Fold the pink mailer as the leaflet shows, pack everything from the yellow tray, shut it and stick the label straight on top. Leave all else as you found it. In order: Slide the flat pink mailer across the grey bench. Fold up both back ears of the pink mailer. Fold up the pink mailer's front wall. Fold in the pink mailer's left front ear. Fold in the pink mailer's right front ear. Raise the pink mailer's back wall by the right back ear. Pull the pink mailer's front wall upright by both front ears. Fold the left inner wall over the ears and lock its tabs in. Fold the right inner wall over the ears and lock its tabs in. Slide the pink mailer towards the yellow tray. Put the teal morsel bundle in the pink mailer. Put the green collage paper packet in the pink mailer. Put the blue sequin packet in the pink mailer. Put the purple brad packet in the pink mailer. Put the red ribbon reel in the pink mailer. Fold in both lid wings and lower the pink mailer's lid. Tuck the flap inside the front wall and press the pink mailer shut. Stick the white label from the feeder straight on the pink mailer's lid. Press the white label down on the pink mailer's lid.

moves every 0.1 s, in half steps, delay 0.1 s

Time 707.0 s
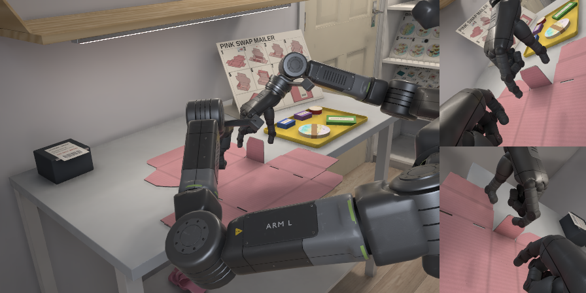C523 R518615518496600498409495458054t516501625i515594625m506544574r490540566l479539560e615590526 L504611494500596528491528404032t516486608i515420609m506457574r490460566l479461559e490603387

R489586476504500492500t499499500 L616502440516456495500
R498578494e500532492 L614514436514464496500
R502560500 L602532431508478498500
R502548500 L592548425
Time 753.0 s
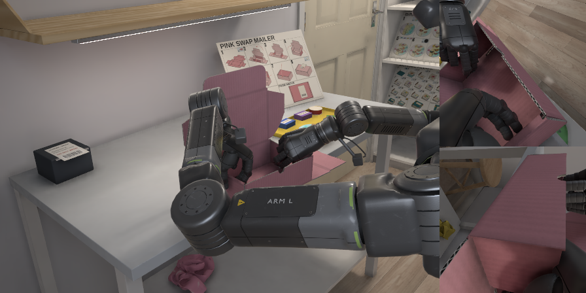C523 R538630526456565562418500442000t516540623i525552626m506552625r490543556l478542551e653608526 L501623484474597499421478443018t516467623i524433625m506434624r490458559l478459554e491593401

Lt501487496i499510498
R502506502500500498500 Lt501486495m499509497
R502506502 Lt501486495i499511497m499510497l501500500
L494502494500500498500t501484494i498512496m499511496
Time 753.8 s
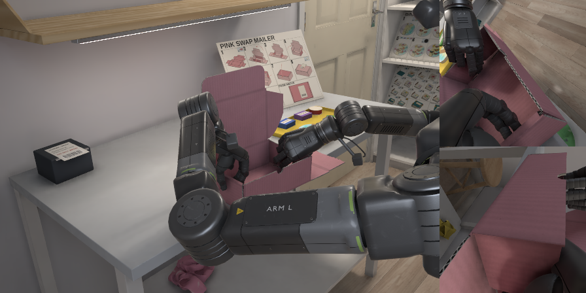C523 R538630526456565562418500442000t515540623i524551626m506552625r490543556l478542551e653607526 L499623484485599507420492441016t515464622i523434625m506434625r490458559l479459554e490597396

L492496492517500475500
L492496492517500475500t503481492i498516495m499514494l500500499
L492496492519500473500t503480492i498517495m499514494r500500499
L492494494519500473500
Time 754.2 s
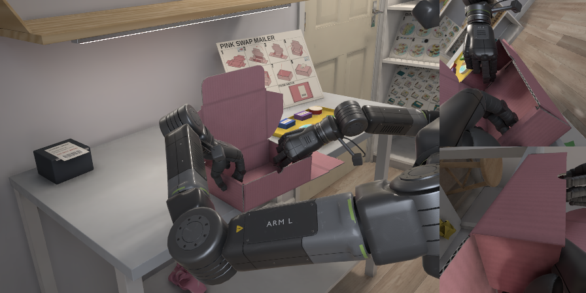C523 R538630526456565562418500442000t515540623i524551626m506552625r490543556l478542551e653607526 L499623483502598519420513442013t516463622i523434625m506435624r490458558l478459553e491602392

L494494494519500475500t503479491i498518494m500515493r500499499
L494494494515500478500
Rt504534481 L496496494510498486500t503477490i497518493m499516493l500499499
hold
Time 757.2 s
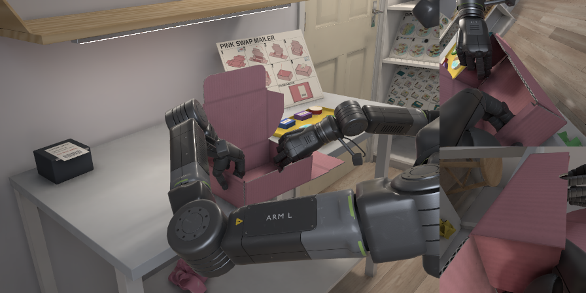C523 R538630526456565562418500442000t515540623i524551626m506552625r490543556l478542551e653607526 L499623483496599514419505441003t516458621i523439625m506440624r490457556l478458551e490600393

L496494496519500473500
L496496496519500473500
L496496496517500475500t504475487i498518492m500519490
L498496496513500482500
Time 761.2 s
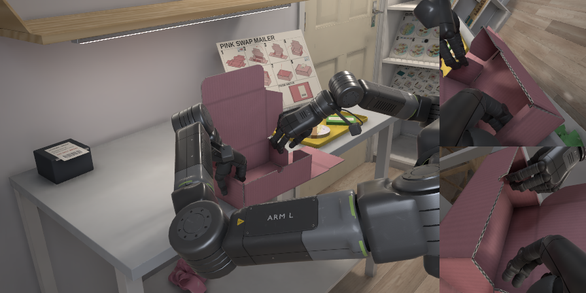C523 R540613524479586547407498463036t515520624i524570625m507571625r490540561l478540555e641598530 L499626484486599510419495441004t516462623i522443624m506444623r490457554l478458551e491599395

R550466504454538499500
R564484510456540507500r500500502l500500502
R572494512456540511500r500500501
R574496512456540511500r500500501
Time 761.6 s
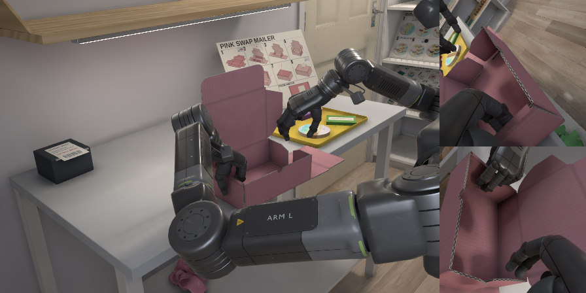C523 R552608524488597522401490490050t515515625i524579625m507580626r490540565l479539559e652598530 L499626484486599510419495441004t516462623i522443624m506444623r490457554l478458551e491599395

R572496512456540511500
R572500512456542511500
R572504514456542511500e607476473
R571510516456540511500
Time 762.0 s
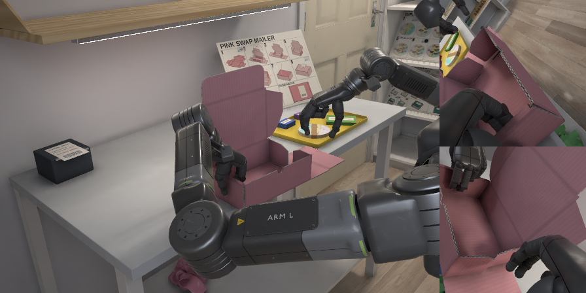C523 R566608526482598496404484522050t515515625i524579625m507580626r490540566l479539559e672596526 L499626484486599510419495441004t516462623i522443624m506444623r490457554l478458551e491599395

R575524520457538517500
R577538522459534521500
R577552524463528523500
R569558526465524525500
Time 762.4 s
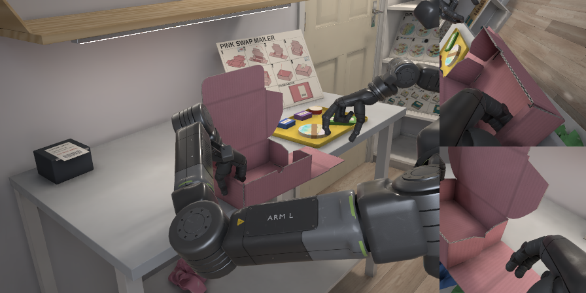C523 R581614529467591474415484551050t515515625i524579625m507580626r490540566l479539559e697580514 L499626484486599510419495441004t516462623i522443624m506444623r490457554l478458551e490599395

R557564528473524525500
R545570525479522521500
R533574517484516514500
R514576506490508508500
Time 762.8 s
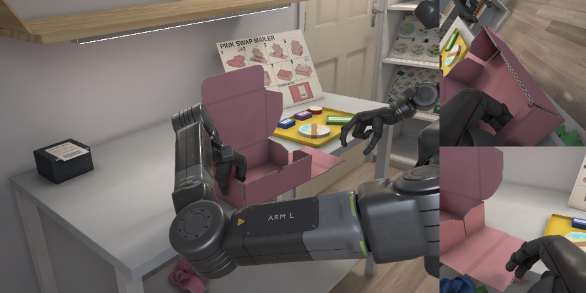C523 R591627533449578464427482566050t515515625i524579625m507580626r490540566l479539559e702569509 L499626484486599510419495441004t516462623i522443624m506444623r490457554l478458551e490599395

R498574498
R492550494
hold
hold
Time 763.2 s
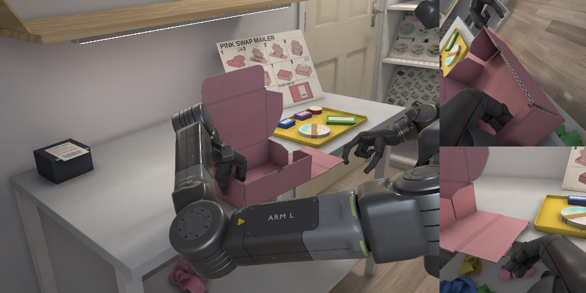C523 R592639534446576463429482568050t515515625i524579625m507580626r490540566l479539559e701575511 L499626484486599510419495441004t516462623i522443624m506444623r490457554l478458551e490599395

hold
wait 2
R498496498
hold
R498496498
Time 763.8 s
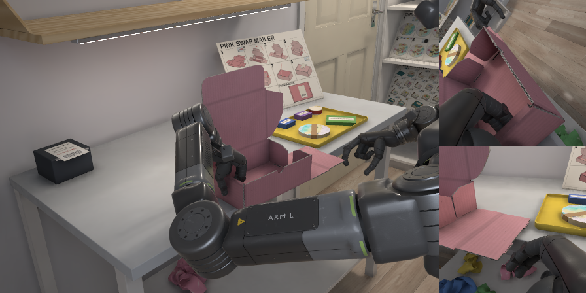C523 R592639534446576463429482568050t515515625i524579625m507580626r490540566l479539559e701574511 L499626484486599510419495441004t516462623i522443624m506444623r490457554l478458551e490599395

hold
hold
hold
R484500491
R469500481
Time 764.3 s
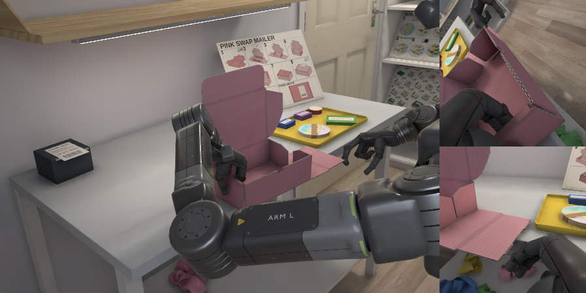C523 R591638533447576463428482568050t515515625i524579625m507580626r490540566l479539559e701574511 L499626484486599510419495441004t516462623i522443624m506444623r490457554l478458551e490599395

R463494475
R469480481502502496500
R473468479504500494500
R473462481508500494500
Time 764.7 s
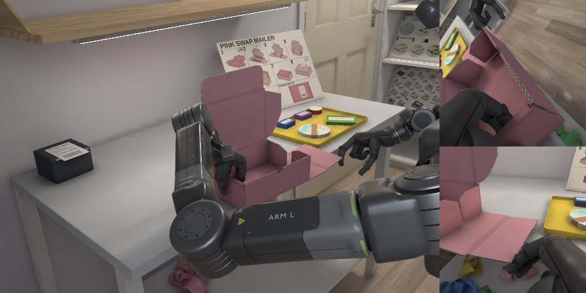C523 R587635530447577465430483569049t515515625i521577625m507580626r490540566l479539559e700576512 L499626484486599510419494441004t516463623i522444624m505445623r490457554l478458551e490599394

R469456479512498488500i503504501
R466440491523498477500i502502500
R458428501535494471500
R448424508543490467500
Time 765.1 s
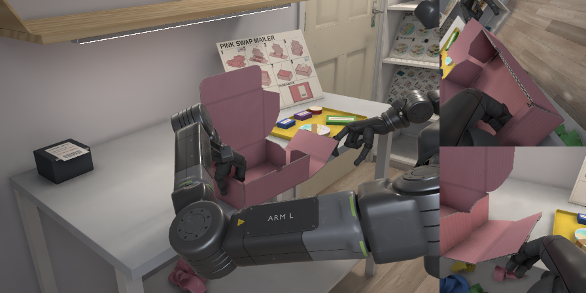C523 R581625529458588477426482565051t515515625i524580626m507580626r490540566l479539559e696580514 L499626484486599510420495441004t516462623i522443624m505445623r490457554l478458551e490599394

R444430506547482471500
R438438498549474476500
R436450488548464486500
R433462478546454495500
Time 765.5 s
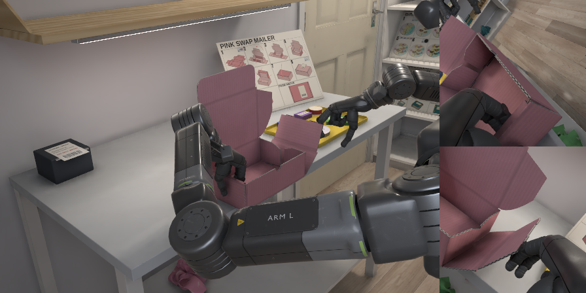C523 R570613530473596502414475545051t515515625i525580625m507580626r490540566l479539559e679593523 L499627484487599510420495441003t516462623i522443624m505445623r490457555l478458551e490599395

R439474474536446505500i500500499
R445482476522440511500i499500500
R453490479512438516500
R455498483507438520500
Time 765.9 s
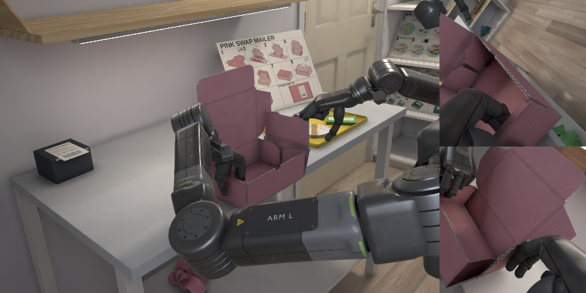C523 R558608525465593508407464504051t515515625i524580625m507580626r490540566l479539559e672596526 L499627484487599510420495441003t516462623i522443624m505445623r490457555l478458551e490599395

R456506485503438522500
R458512489499438524500i501500500
R458516491497442526500
R462522489495448526500
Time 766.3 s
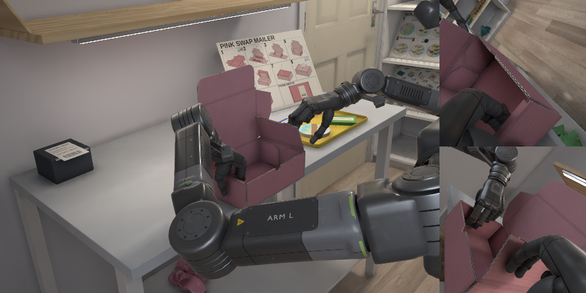C523 R550610523450586490420450467048t515515625i523575625m507580626r490540566l479539559e664604526 L499627484487599510420495441003t516462623i522443624m505445623r490457555l478458551e490599395

R462526487495454522500i501505501
R464530485495460518500i501507501
R470528487494470514500i501507501
R484518491496484508500
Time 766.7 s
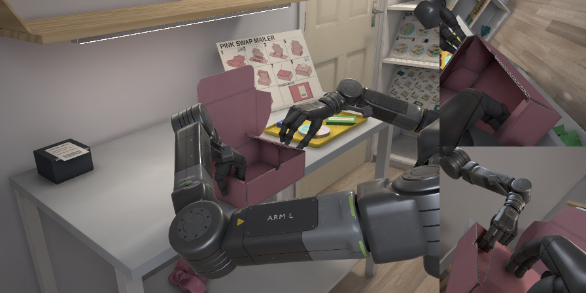C523 R543615520444577471440438450051t515515625i524580626m507580626r490540566l479539559e651614523 L499627484487599510420495441003t516462623i522443624m505445623r490457555l478458551e490599395

R496506494500494502500i500502500
hold
R500500498
R498500500t500501500i500499500m500498500
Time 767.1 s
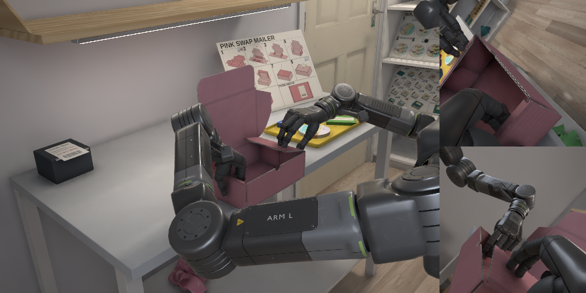C523 R542615519444577469442437449052t515515625i524582626m506580626r490540566l479539559e650615523 L499627484487599510420495441003t516462623i522443624m505445623r490457555l478458551e490599395

R488502504508494492500t500502500i499500500m500499500
R478506511513488484500t501508499i499497500m500496499r500500499l500500499
R470506515519484479500t501514497i499493499m499493498r500500497l500500497
R470508515521486479500t501519496i499490499m499489498l501500497
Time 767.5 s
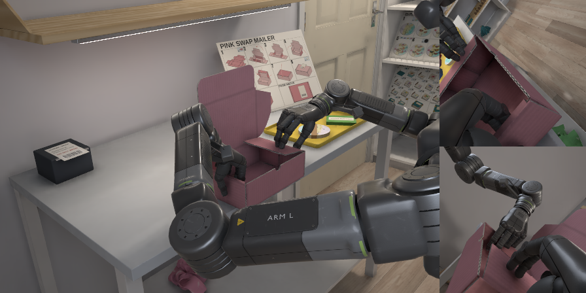C523 R539617521452583472441446440044t516520624i523580625m507578625r490540565l478539558e642611525 L499627484487599510420495441003t516462623i522443624m505445623r490457555l478458551e490599395

R478508509525490477500t500511498i500494499m500493499r500500497
R486510498529496473500t499503500i501500500m500499500r500501498l500501498
R492510492533498469500t499500500i501504500
R492512490533500469500i500503501m500502501
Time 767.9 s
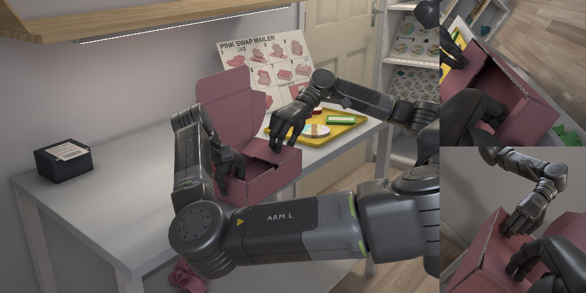C523 R537619523469594487436469429037t516524623i524576625m506574624r490541562l479540555e634603528 L499627484487599510420495441003t517462623i522442624m505445623r490457555l478458551e490599395

R494512492531500471500t500504500i500497500m500497501l500499501e472458509
R498514494531500471500r500500501
R500512496529500473500
R498514496529500473500i500499500
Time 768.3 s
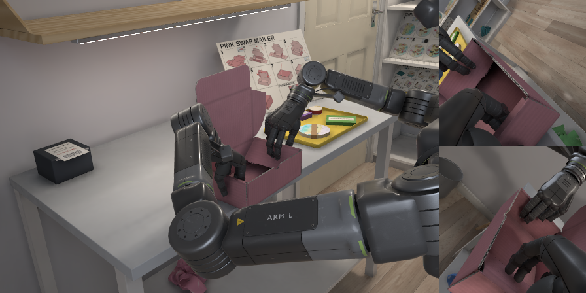C523 R537621523488599508433498426034t515525624i524574625m506572625r490541562l478539556e628596529 L499627484487599510420495441003t517462623i522442624m505445623r490457555l478458551e491599395

R498512496529500473500
R500512498527500475500
R502508502519500483500
R506504506
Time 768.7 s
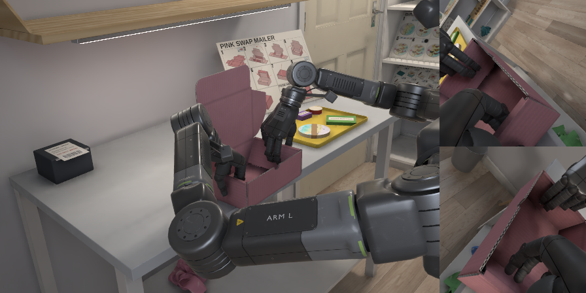C523 R537623523504597525435521427032t516526624i524574625m506572625r490541562l478539556e622591528 L499627484487599510420495441003t517462623i522442624m505445623r490457555l478458551e491599395

R508500510
R510500510
R508500508
Rt500503500i500496500m500495499
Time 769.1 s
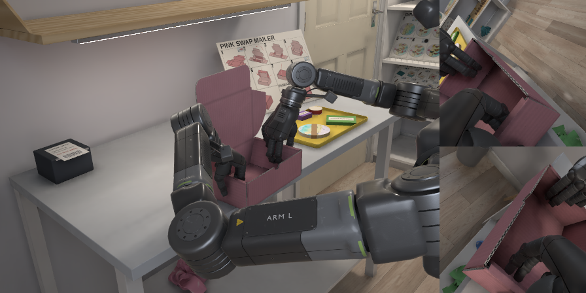C523 R538624525504596526435522428032t516527623i524575625m506574626r490541562l478539556e623591529 L499627484487599510420495441003t517462623i522442624m505445623r490457555l478458551e491599395

hold
Rm500494499
R500498500t500502500i499496500m500494499 L500498500500500500500
hold
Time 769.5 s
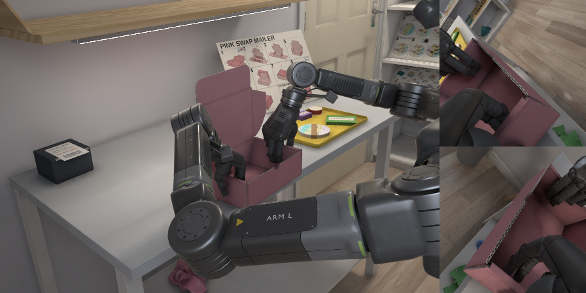C523 R538624525504597526435522428027t516530623i524573625m506572625r490541562l478539556e623591529 L499626484487599510420495441003t517462623i522442624m505445623r490457556l478458551e491599395

R502498500t500502499i500496499m500494498
Rt500503499i500496499m500495499 Li498516494m500511494
Rm500495499
hold
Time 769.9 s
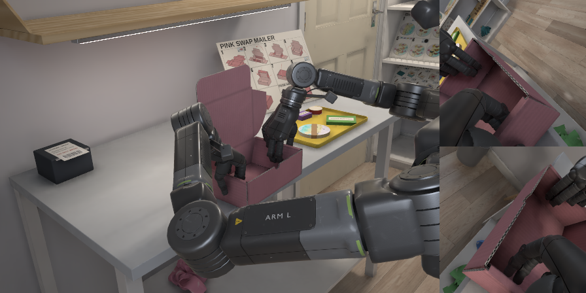C523 R538624525504596526435522428023t516532623i524570625m506569625r490541562l478539556e624591529 L499626484487599510420495441003t517461623i522441625m506444623r490457556l478458551e490599395

L500510494
R504496500 L502522492496500498500
R506494500494500504500m500495499 L500526490
R508494504486500512500
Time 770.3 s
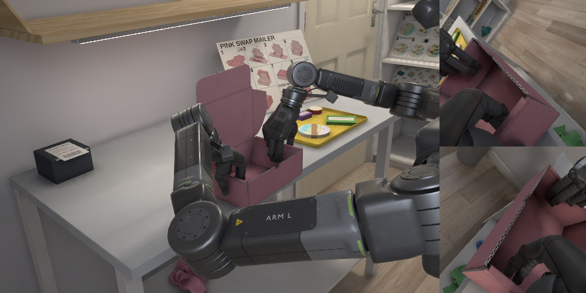C523 R539623525503597525435521427023t516532623i524570625m506569625r490541562l478539556e624591529 L499626484487599510420495441003t517461623i522441625m506444623r490457555l478458551e491599395

R506496506479500519500 L500526492
R506496506477500521500
R504494506477500521500t500502500i500497500
R504494506477500523500i500497500m500495499
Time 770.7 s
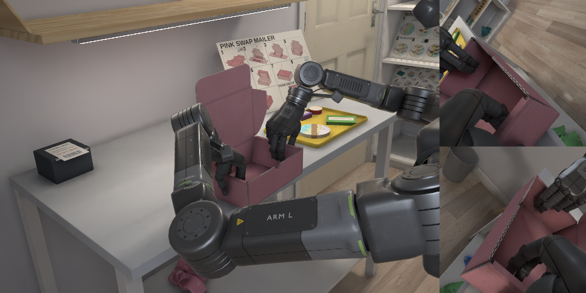C523 R539623525491599510433502425020t516534623i524569625m506568626r490541562l478539556e630596529 L499626484487599510420495441003t517461623i522441625m506444623r490457555l478458551e491599395

R504494506477500523500t500503499i500496499m500494498
R506494506477500523500t500505499i499495499m500494498r500500499
R504494504477500523500t500507498m499493497l501501499
R504494504477502523500i499495499
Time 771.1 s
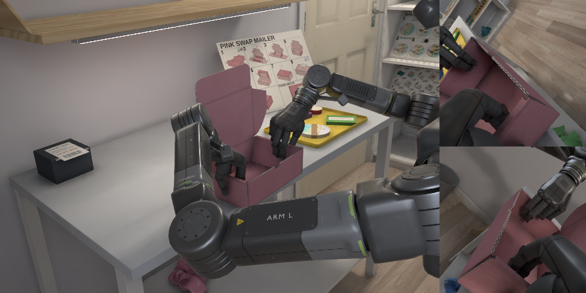C523 R539622525476597494435480427016t516535622i523567625m507566625r490541562l478539556e635601528 L499626484487599510420495441003t517461623i522441625m506444623r490457555l478458551e491599395

R502494504483502517500t500508498i500495499m499493498
R502496502t501509497m500493498
Rt501510497i500494499m500491497r499500499
Rt501511496i499493498m500490496l500500499
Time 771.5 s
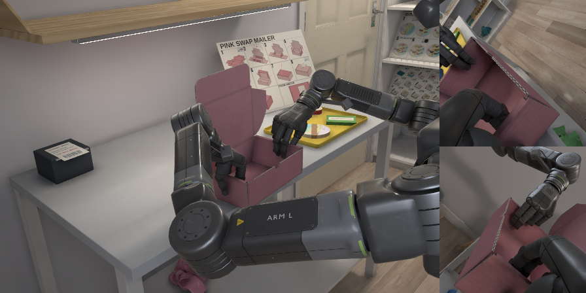C523 R540622526469594487436470429015t516537622i524566625m506566625r490541561l479540555e637604527 L499626484487599510420496441003t517461623i522441625m506444623r490457555l478458551e491599395

Rt501512496m499489496r500501499
Rt501513496i499492498
Rt502514495m499488496r500501499
R498496498502500498500t501510497i499494499m500492497
R494498494516500486500t500503499i500498499m500498499
R492500490529500473500t500499500i500501500m500501500r500499500
R488502486537500467500t500499500i500502500m500502500e460450511
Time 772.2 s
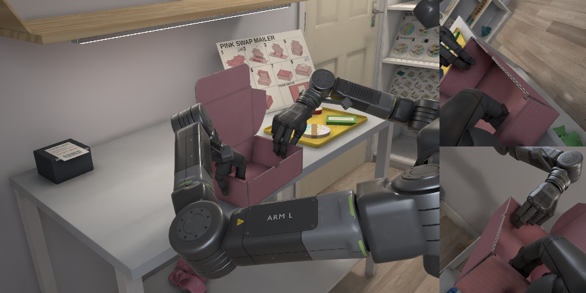C523 R539622525475597493435478427016t516535623i524565625m506565625r490542560l479540555e634601528 L499627484487599510420495441003t517461623i522442625m506444623r490457555l478458551e491599395

R488504484539500465500
R488504484539500465500
R488504486535500467500t500505499i500497500m500496499r500499506l500499505
R494502492521500479500t502521493i499490498m500489496r500500503l500499503
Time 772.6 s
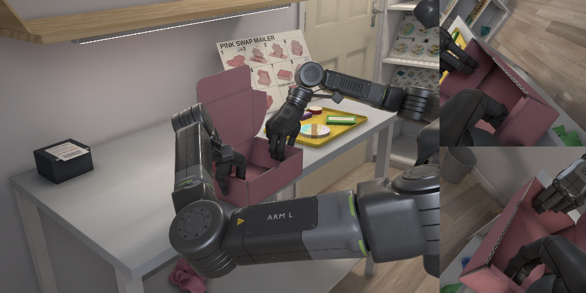C523 R538623524498598519434514426023t515530624i523568625m506568626r490541560l479540555e624592529 L499626484487599510420495441003t517461623i522441625m506444623r490456555l478458551e491599395

R502500498t504535484i498484495m499483493r500501500l501500500
R506498504t505539481i498484494m499484493r500500497
R506500506m499483493r500500497
R504500504t503529488i499489497m500487495r500500497l500500498
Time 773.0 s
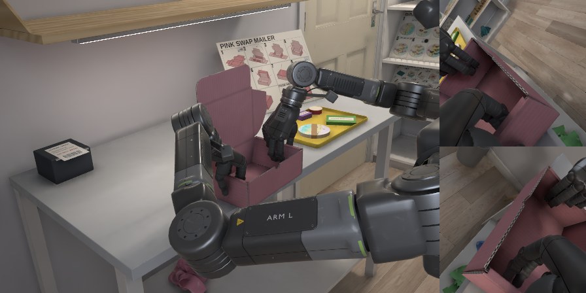C523 R539623525504597525435522427016t515534623i523564624m506565625r490541561l479540556e624591529 L499626484487599510420495441003t517461623i522441625m506444623r490456555l478458551e491599395

Rt503523490i499491497m500489495l500500498
Rt503524489i499490497m500489495r500501497l500500498
R496498494500500502500t504525488i499491497m500490496l500501498
R498496496492500508500t504528485i499489496m499489495r500501498l500501498
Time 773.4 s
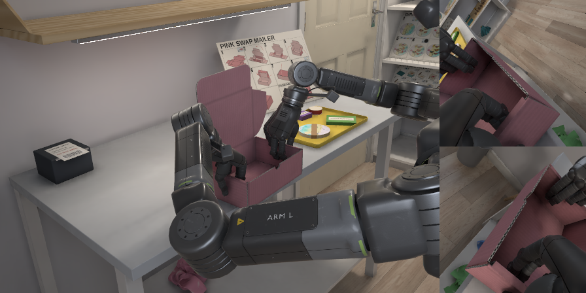C523 R539623526504597526435522428005t515540622i523560623m506560623r490541558l479540553e624591529 L499627484487599510420495441003t517461623i522442625m506444623r490456555l478458551e491599395

R500494498483500517500r499501498
R502494500477500521500t504531484i498487495m499486494l500501499
R502494500477498523500t504530484i498486495r499501499l500501499
R500494500477500523500t505529485r500501499
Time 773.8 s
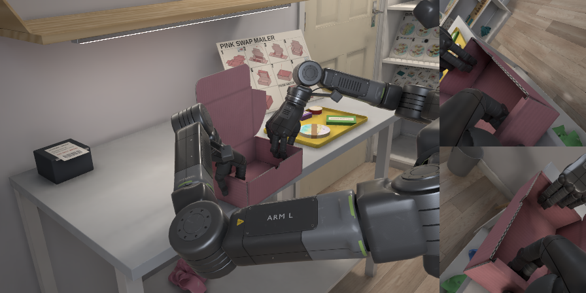C523 R540623526494599514433507426004t515541622i523560624m506560624r490542556l478541552e630595529 L499627484487599510420495441003t517461623i522442625m506444623r490457555l478458551e491599395

R500496500477500523500m499484492
R500496500477500521500
R500496500477500521500
R500494500475500523500
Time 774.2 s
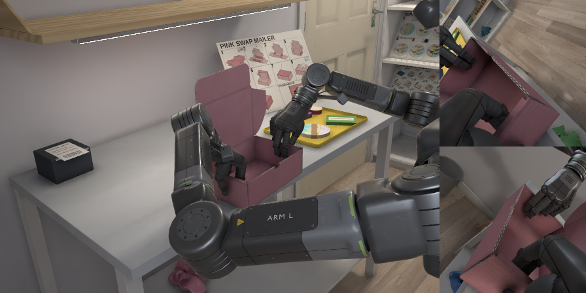C523 R540622526480598499434486426003t516542621i524560624m507561625r490543556l478542551e635600529 L499627484487599510420495441003t517461623i522442625m506444623r490457555l478458551e491599394

R500496500477500521500
R500496498484500514500
R498496496494500506500t504525487i497484493m498482490
hold
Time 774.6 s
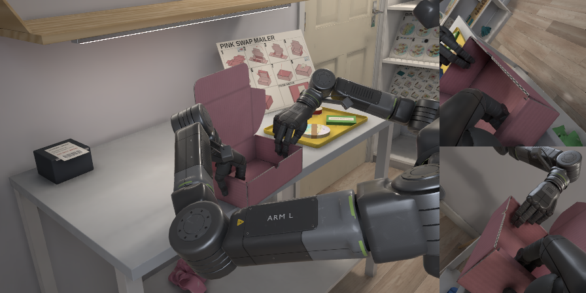C523 R540622526469594487436470429003t515544621i524561625m507561626r490543556l478542551e637604528 L499627484487599510420495441003t517461623i522442625m506445623r490457555l478458551e491599394

hold
R492502490516498486500t505522489i497486494m499484491
R490508488531498471500t504516493i497489496m499487493e468458511
R488510486539500465500t503512496i498491497m499489495
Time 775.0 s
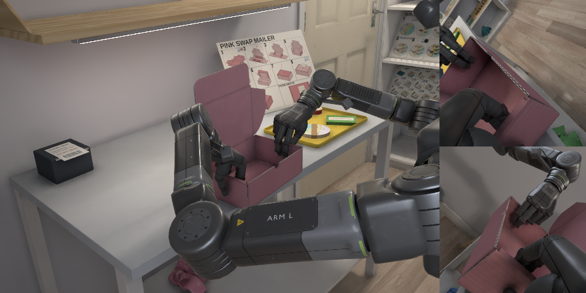C523 R540623526475597493435478427003t515543621i524560625m507561625r490543556l478542551e634600529 L499627484487599510420495441003t517461623i522442624m506445623r490457555l478458551e491599395

R490514486535500469500t503510496i499493497m499491495
R492520490521500481500t503510497i499494498m500493497
R496530494510500492500t503510497i499497499m500495498
R498538496t502510497i500499500m500498500
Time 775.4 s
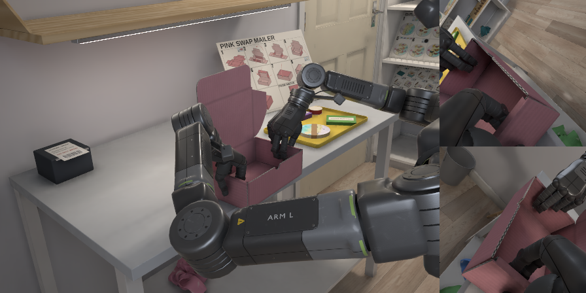C523 R539625525492599513433504426005t516538623i523558624m506558623r490543556l478542551e630596529 L499627484487599510420495441003t517461623i522442625m506445623r490456555l478458551e491599395

R500538496500500498500m500499500
R500538496t500511496m500498499
hold
Rt500511496
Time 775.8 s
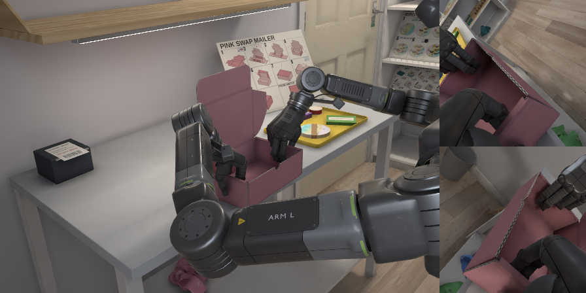C523 R539626525491599514433505426007t516536624i523558624m506557623r490543554l478542551e630597529 L499627484487599510420495441003t517461623i522442625m506445623r490456555l478458551e491599395

Rm500499500
Ri500501500
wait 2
R502520498t501520493i499496499m500496498r500500503
R502510498t503530486i498490496m499491495
R502510498t503531485m499490495
